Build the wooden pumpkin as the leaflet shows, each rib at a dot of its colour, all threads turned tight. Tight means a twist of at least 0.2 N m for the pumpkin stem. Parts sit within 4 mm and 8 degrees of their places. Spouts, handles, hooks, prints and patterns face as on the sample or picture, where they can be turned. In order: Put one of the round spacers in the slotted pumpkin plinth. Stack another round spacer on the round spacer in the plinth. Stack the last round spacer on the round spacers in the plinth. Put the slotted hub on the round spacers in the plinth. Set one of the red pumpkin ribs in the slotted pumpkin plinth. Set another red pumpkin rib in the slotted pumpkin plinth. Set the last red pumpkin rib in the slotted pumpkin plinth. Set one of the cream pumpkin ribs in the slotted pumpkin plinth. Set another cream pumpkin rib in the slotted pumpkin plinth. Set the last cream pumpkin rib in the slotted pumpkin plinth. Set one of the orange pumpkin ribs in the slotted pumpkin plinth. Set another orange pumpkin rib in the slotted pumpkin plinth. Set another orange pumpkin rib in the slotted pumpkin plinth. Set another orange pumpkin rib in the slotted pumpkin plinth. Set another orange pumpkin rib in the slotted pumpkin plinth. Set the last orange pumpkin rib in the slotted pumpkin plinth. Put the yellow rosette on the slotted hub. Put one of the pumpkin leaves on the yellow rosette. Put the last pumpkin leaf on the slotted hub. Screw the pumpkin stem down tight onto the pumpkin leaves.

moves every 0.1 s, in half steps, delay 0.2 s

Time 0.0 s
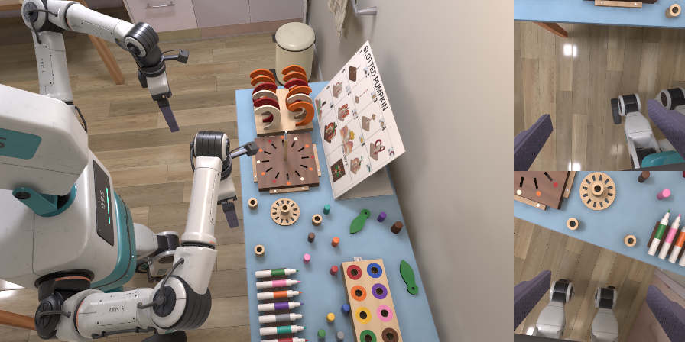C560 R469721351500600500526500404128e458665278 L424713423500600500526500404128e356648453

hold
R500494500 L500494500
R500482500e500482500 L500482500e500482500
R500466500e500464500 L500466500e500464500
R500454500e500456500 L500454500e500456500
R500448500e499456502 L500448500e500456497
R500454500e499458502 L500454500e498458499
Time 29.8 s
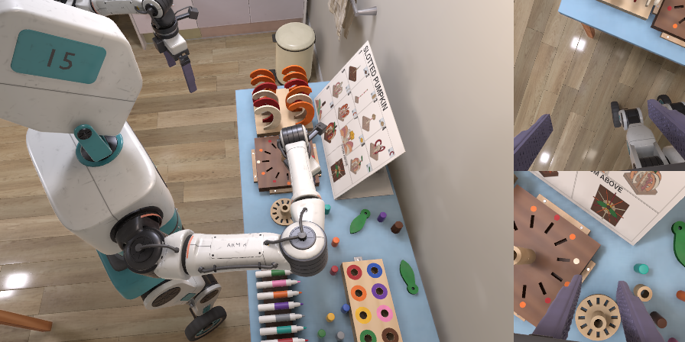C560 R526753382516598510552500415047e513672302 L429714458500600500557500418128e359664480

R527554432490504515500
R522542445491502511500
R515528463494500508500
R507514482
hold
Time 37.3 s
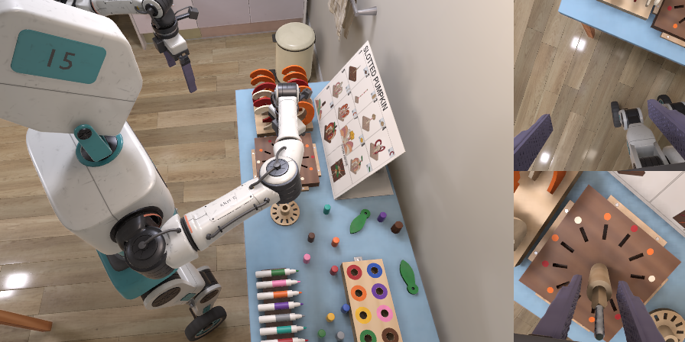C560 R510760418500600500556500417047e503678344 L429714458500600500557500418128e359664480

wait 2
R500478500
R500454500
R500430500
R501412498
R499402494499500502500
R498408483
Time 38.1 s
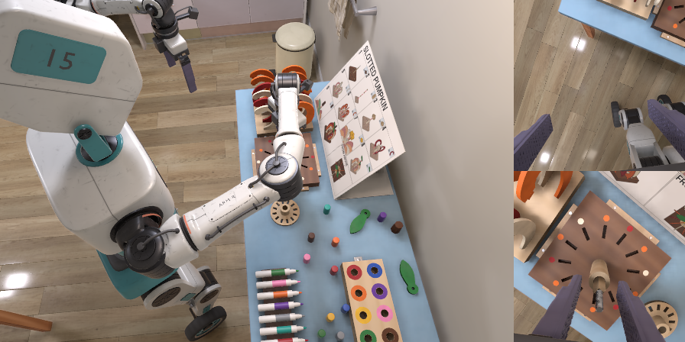C560 R511748418500600500556500417047e503674344 L429714458500600500557500418128e359664480

R498448452496498505500e513466462
R497492422492494509500
R496532414494494511500
R495556418494496511500
R497568422492496509500
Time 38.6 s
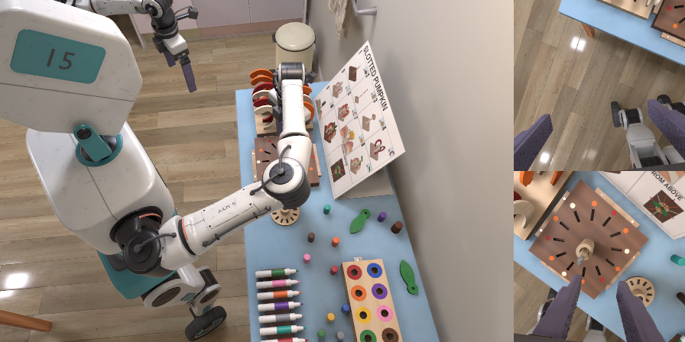C560 R510734405496600497559500419047e506664335 L429714458500600500557500418128e359664480

R497572425492494506500
R496574427494494508500
R496572427494496508500
R496570429494496508500e508526452
R496566435494496508500
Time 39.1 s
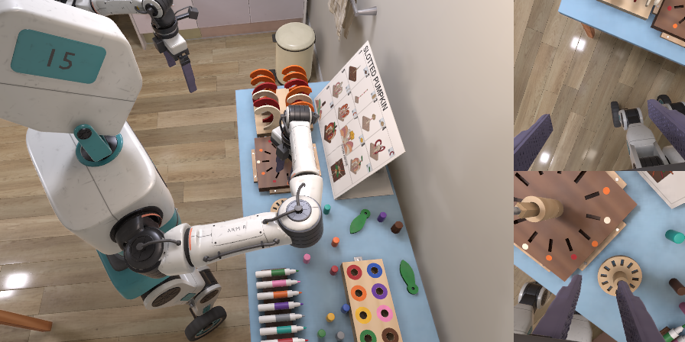C560 R508754384489599491562500422047e512673318 L429714458500600500557500418128e359664480

R498550449
R498534465497498503500
R500518482
hold
hold
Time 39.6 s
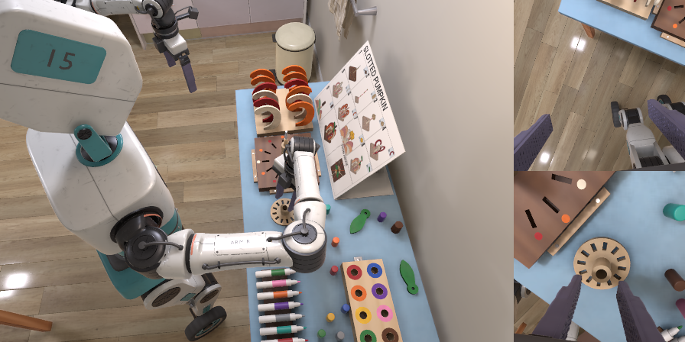C560 R508768370484598487564500423047e514680307 L429714458500600500557500418128e359664480

hold
R500512500
R500528500
R498542499
R500546500
R500540500
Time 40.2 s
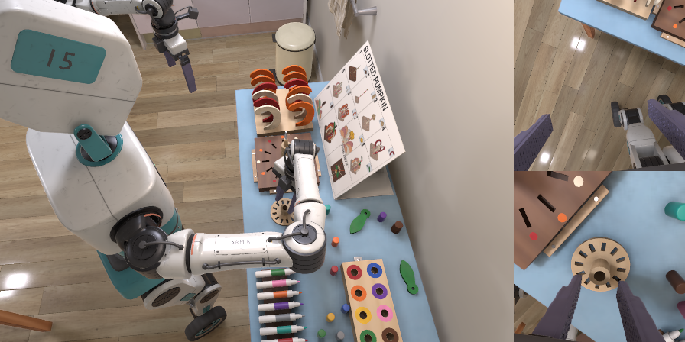C560 R508771370484598487564500423047e514681307 L429714458500600500557500418128e359664480

R499530502
R500516500
hold
hold
hold
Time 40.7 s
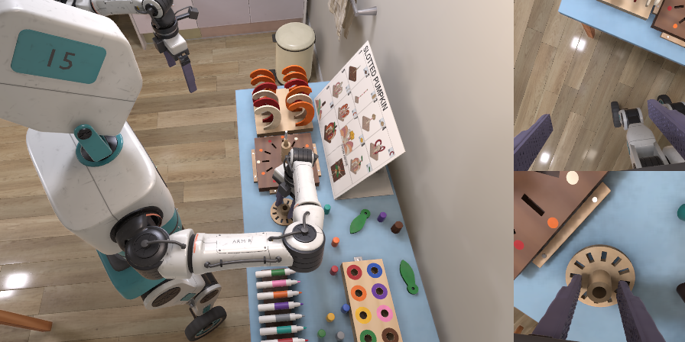C560 R507780370484598487564500423047e514686309 L429714458500600500557500418128e359664480

R500500500500500500460
R500500500500500500460
R500500500500500500460
hold
hold
R500500500500500500467
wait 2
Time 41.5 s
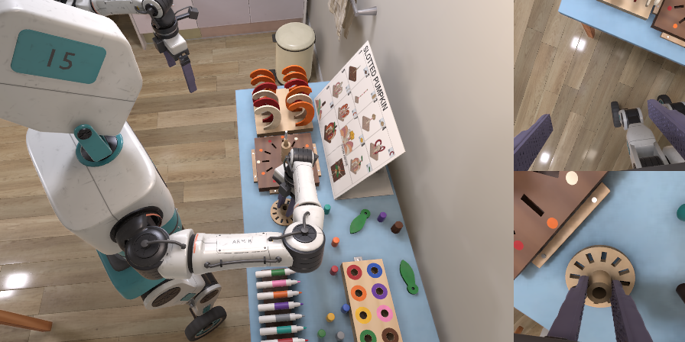C560 R508780369484598487564500423030e514686309 L429714458500600500557500418128e359664480

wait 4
R500480500
R500458500
R499434502
R499416504e500456497
R501406508
R501404514
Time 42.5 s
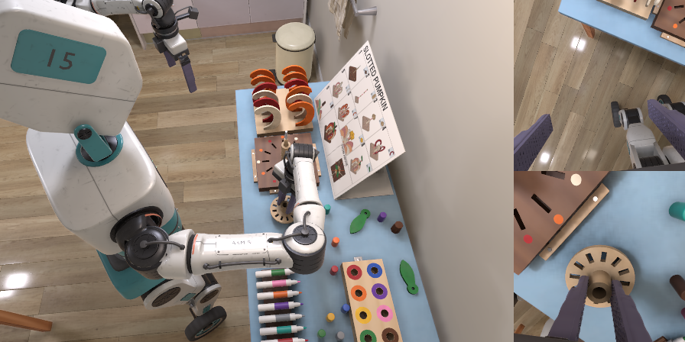C560 R507771370484598487564500423029e514682307 L429714458500600500557500418128e359664480

R501406524499502502500
R501412537
R501420552498504499500
R502428567498504499500
R503442578500504500500e482470576
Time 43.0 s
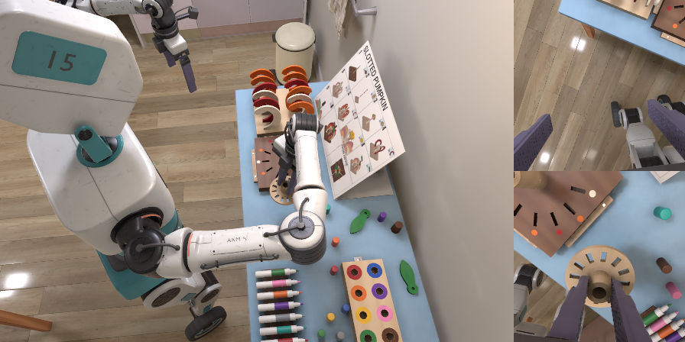C560 R508746375484598487564500423029e513671310 L429714458500600500557500418128e359664480

R504454583500506500500
R505462589501506498500
R504468593501506498500
R505474592501506498500
R506480585501504498500
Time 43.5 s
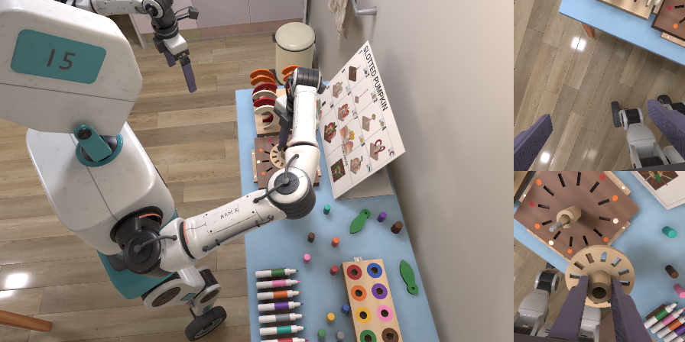C560 R509730397483598487560500420029e507664332 L429714458500600500557500418128e359664480

R504492565501504498500
R503504544
R504506521
hold
R503500500
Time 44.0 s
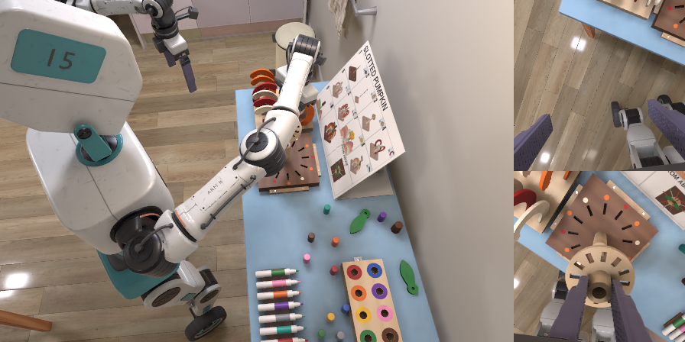C560 R510726417482598488556500417029e493666356 L429714458500600500557500418128e359664480

hold
hold
R500516500
R498532499501502498500
R500548500
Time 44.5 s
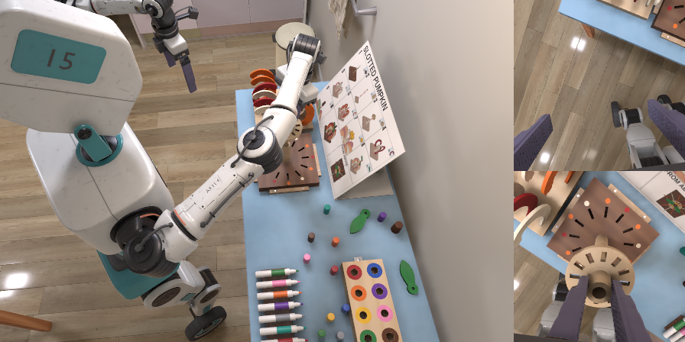C560 R510726418483598488556500417029e493667357 L429714458500600500557500418128e359664480

R500556500502500501500
R500548500
R500532500
R500520500
R500516500
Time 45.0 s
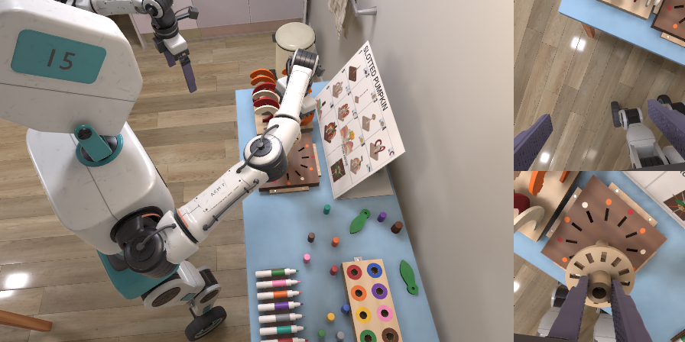C560 R510739418483598489556500417029e496673354 L429714458500600500557500418128e359664480

R501522498
R500532500
R500536500
R500532500
R500518500
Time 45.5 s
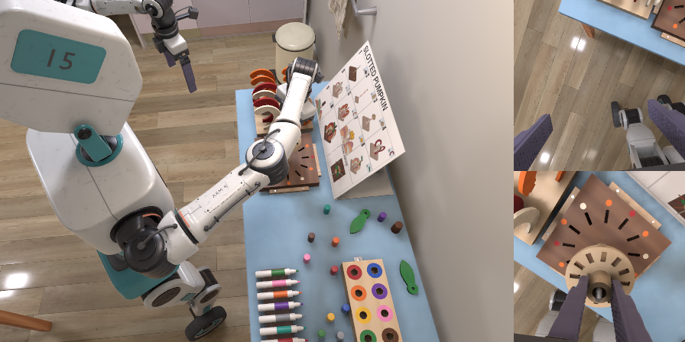C560 R510745417483598489556500417029e496676354 L429714458500600500557500418128e359664480

R500506500
hold
hold
R500500500500500500517
hold
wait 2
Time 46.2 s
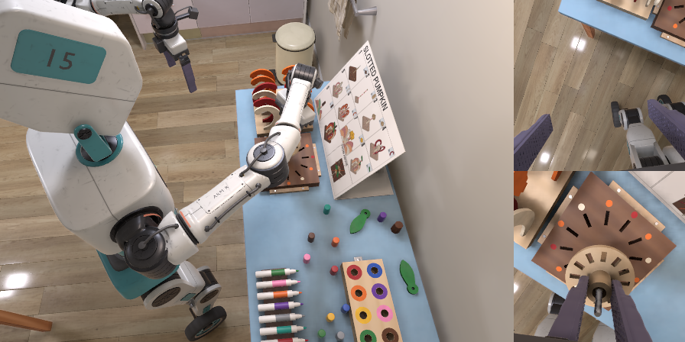C560 R510750417483598489556500417029e496678354 L429714458500600500557500418128e359664480

hold
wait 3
R500480500 L520508501501504498460
R500458500 L544518503504510495460
R500432500 L570528506504516493460
R502418494 L590534507505520491500
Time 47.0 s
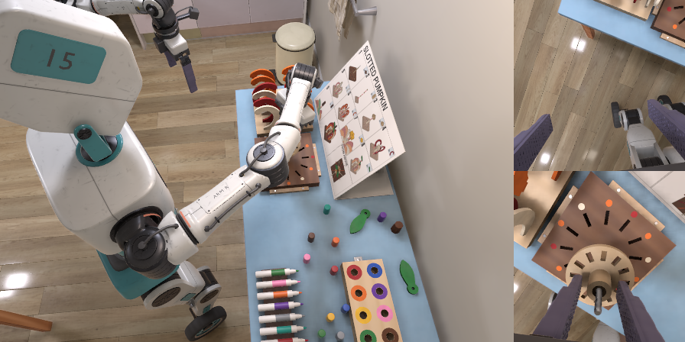C560 R510748417483598489556500417046e497677354 L431715458501600500556500417128e360664480

R507428469501500496500 L596536506506520489460
R514446439505500491500e547448414 L596536506506520489460e564500498
R517458419508500491500 L599536506505522488460
R517464410508500491500 L601538506506522487463
R518470409508500491500 L603540507506522487500
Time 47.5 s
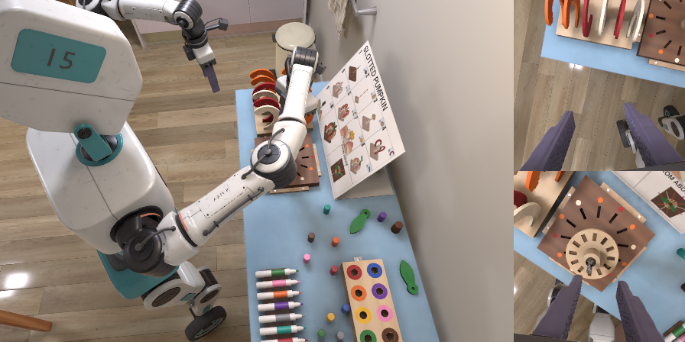C560 R511730411487599491556499417046e501665344 L454724460508600503540500408056e377664480

R519472407506500489500 L603540507504522485500
R520474406506500489500 L601538506504522485500
R520476406506500489500 L599536506503522487500
R520478406506500489500e498492392 L581528505502518488500
R520476406506500489500e489494393 L557520503502512491500
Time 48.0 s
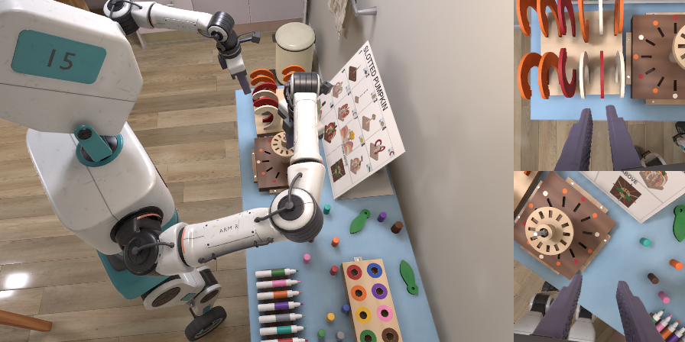C560 R517720383499600499556500417046e510658306 L484736461521598504518500402019e399671476

R519476407506500489500e484504396 L530510501502506494500
R517478413506500489500e480512404 L510502500
R515482432505500491500e480510427
R511486452504500495500 L500500503
R506492474
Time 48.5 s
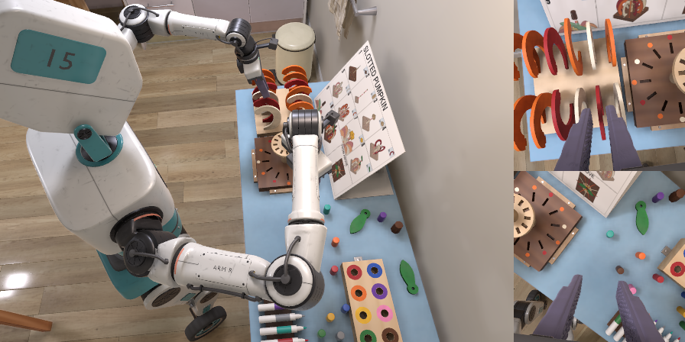C560 R522714360509599506556500417046e507659282 L495740461525597503510500400019e404673474

hold
L500500500
hold
hold
L498512499
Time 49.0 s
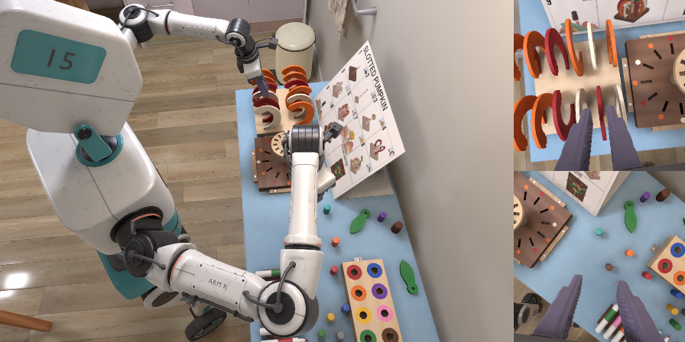C560 R523712353511599508556500417046e504660275 L495740462526597503510500400019e404673474

L498526499
L498540499
L498546499
L500544500500502500500
L499534502
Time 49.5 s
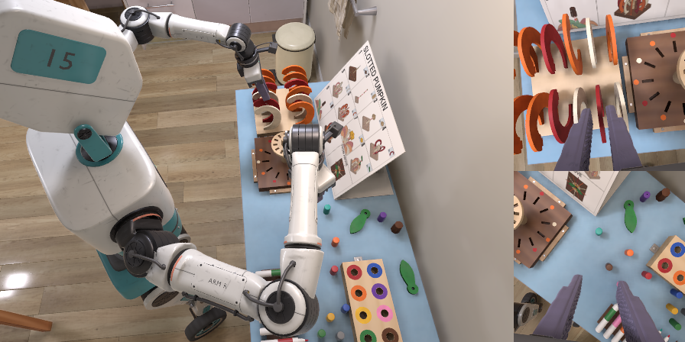C560 R523712353511599508556500417046e504660275 L495745461526597503510500401019e404676474

L500520500e500504500
L500506500e504494498
hold
hold
hold
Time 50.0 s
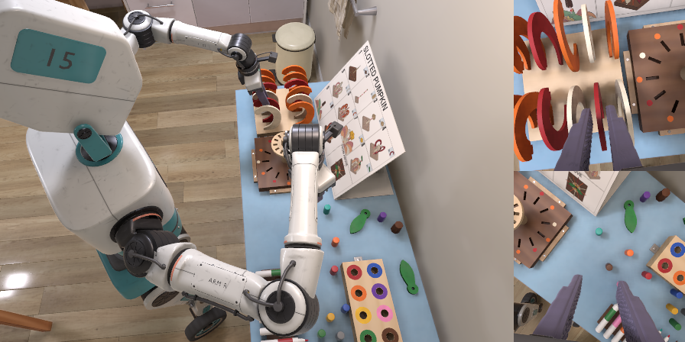C560 R523712353511599508556500417046e504660275 L495753462526597503509500400019e404678474

hold
L500500500500500500481
hold
hold
hold
hold
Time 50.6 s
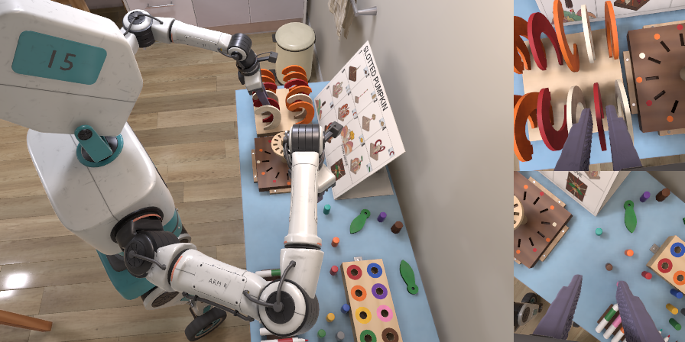C560 R523712353511599508556500417046e504660275 L495752461526597503509500400013e404678474

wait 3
L500476500
L500450500
L501424498
L501410496
L505402494
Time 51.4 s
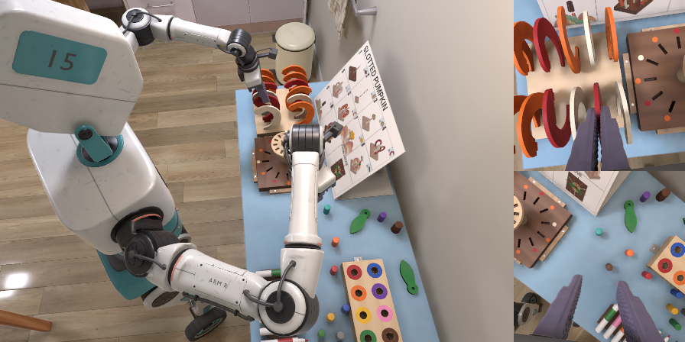C560 R523712353511599508556500417046e504660275 L495747462526597503509500400005e404676474

L506400492
L510400488
L516406480
L529422464
L542444449
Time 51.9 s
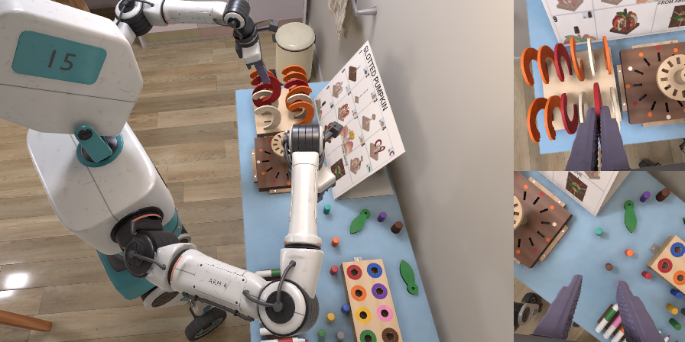C560 R523712353511599508556500417046e504660275 L496720460526597502509500400005e405664471

L553474435500500500500
L561498426
L563510423
L565510421500502497500e558494436
L565508421e555498429
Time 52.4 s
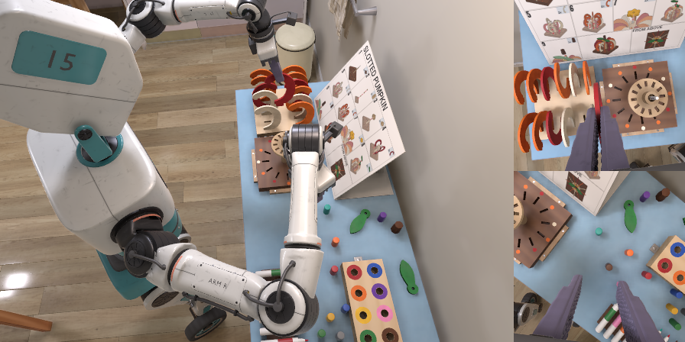C560 R523712353511599508556500417046e504660275 L508708444525597502509500400005e419658458

L562512424
L556534432
L547554446501502498500
L527576470
L509590492
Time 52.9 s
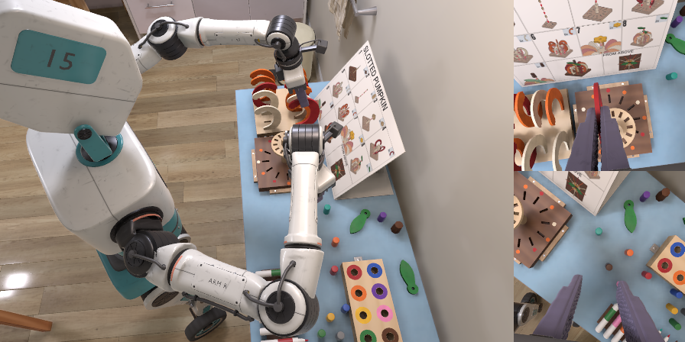C560 R523712353511599508556500417046e504660275 L525713423525597502508500400005e435660438

L500596500
L500592500
L500572500
L500548500
R500500500 L500524500
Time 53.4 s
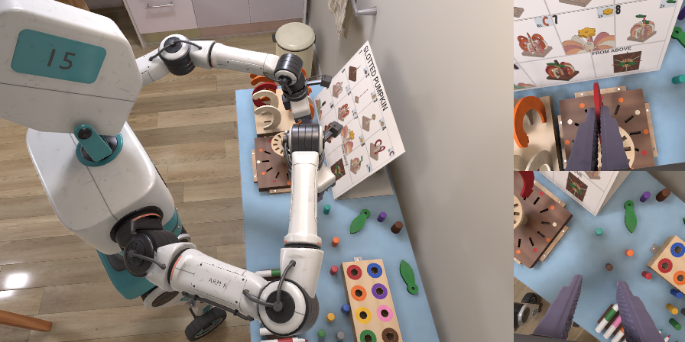C560 R523712353511599508556500417046e504660275 L529737419526597502507500400005e438672437

hold
hold
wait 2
L499500502
L497504500
L497508500
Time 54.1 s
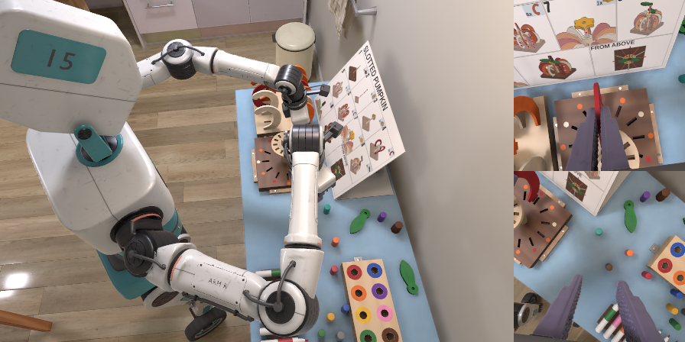C560 R523712353511599508556500417046e504660275 L529744419526597502507500400005e439676438

L497512500
L498512499499500502500
L498510499
L501510498
L500512500
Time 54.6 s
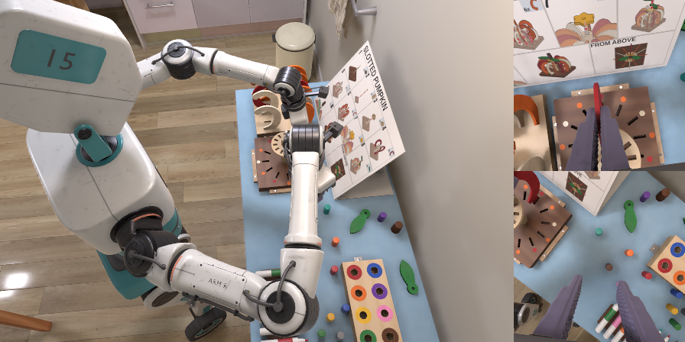C560 R523712353511599508556500417046e504660275 L528746419525597502507500400005e438677438

L500512500
L500512500
L500510500
L500510500
hold
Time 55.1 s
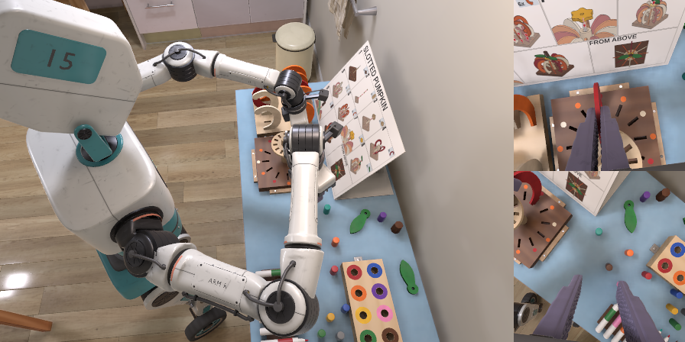C560 R523712353511599508556500417046e504660275 L528749419525597501507500400005e439678438

L500502500
hold
hold
L500500500500500500514
hold
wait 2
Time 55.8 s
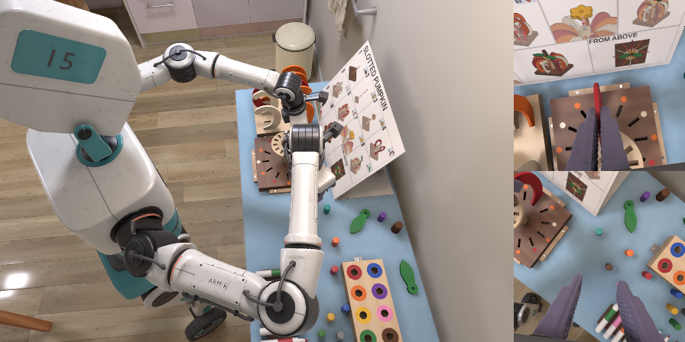C560 R523712353511599508556500417046e504660275 L528750419525597502507500400005e439679438

hold
hold
hold
hold
L500478500
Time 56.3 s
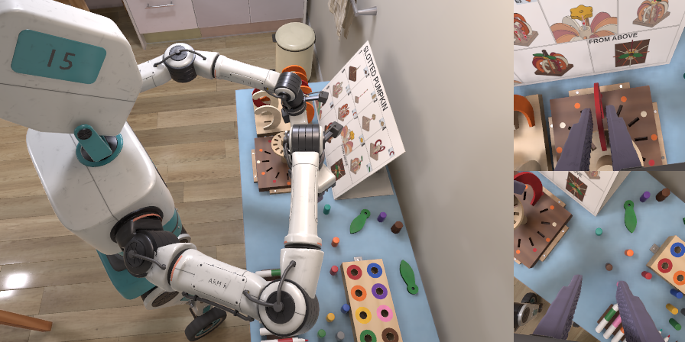C560 R523712353511599508556500417046e504660275 L528750419525597502507500400019e439679438

L500452500
L499426502500498500500
L496414505500492500500
L488436521500470503500
L480472538499450504500
